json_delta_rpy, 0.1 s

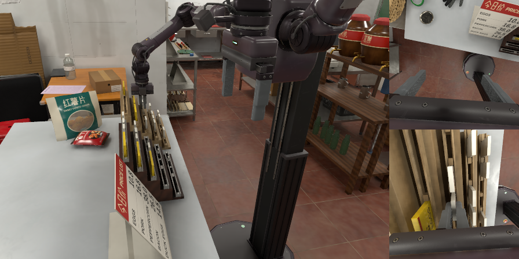R 428 -502 153, 0 0 -100, -99 11 0, 7. L 405 452 547, 0 0 -100, 0 -100 0, 110. Base. Camera 664 895 743, -31 -83 -46, -94 34 3

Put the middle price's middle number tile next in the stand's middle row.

{"right": {"position": {"x": -0.1, "y": -0.1, "z": 4.0}, "grip": 0.00}}
